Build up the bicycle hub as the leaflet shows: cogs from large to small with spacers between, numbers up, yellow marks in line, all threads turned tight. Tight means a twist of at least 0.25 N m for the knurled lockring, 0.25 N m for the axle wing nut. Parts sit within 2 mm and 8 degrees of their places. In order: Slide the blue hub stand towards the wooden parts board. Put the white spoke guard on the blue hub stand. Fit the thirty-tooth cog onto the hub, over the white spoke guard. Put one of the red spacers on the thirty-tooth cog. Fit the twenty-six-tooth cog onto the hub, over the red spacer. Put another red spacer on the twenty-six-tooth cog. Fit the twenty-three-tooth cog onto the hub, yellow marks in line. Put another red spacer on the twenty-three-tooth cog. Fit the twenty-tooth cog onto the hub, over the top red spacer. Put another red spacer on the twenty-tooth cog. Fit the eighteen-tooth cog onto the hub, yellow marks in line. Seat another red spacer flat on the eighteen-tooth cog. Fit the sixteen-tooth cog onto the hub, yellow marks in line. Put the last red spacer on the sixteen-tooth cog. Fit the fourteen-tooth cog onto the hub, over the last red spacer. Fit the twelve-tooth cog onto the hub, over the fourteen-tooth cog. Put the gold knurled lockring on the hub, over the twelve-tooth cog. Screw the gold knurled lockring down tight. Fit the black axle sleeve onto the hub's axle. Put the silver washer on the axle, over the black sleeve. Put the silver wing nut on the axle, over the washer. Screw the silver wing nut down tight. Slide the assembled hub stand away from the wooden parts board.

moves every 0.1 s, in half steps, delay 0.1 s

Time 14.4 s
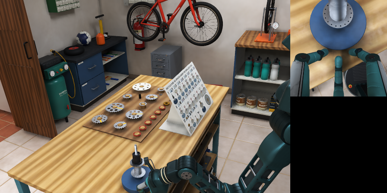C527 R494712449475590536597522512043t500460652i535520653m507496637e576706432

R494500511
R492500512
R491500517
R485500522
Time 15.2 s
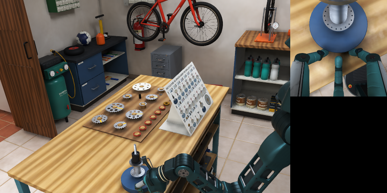C527 R492712452476590535597521512042t500460652i535520652m507496637e574705434

R477500540
R478500539
R477500537
R477500534
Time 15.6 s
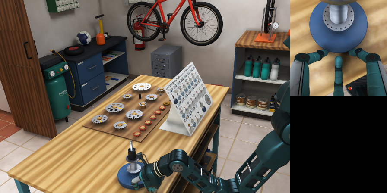C527 R488712458476590535597521512042t500460652i534520652m507496637e571704437

R485500528
hold
hold
R489500521
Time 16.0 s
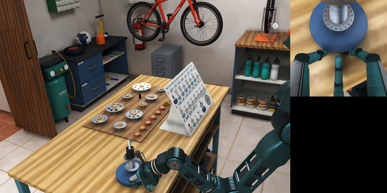C527 R486712461476590535597521512042t500460652i534520652m507496637e569703438

R485500528
R478502536
R472502544
R469502547
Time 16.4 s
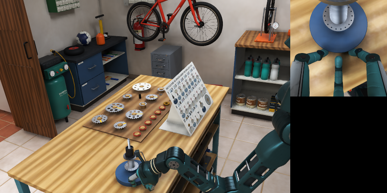C527 R485712462476590535597521512042t500460652i534520652m507496637e568702439

R469502550
R466502555
R465502559
R463502561
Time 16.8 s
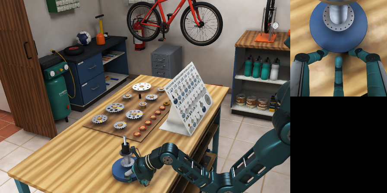C527 R480712469476590535597521512042t500460652i534520652m507496637e565700442

R463502561
R463502561
R463502561
R463502561
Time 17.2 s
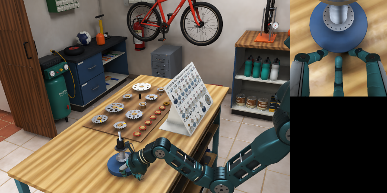C527 R473712478476590535597521512042t500460652i534520652m507496637e560696446

R464502562
R464502562
R464502562
R463502561
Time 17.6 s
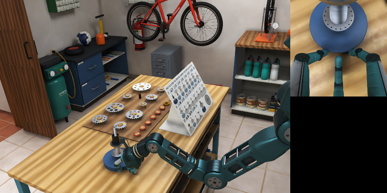C527 R467712487476590535597521512042t500460652i534520652m507496637e555691451

R463502561
R464502562
R464502562
R466502561
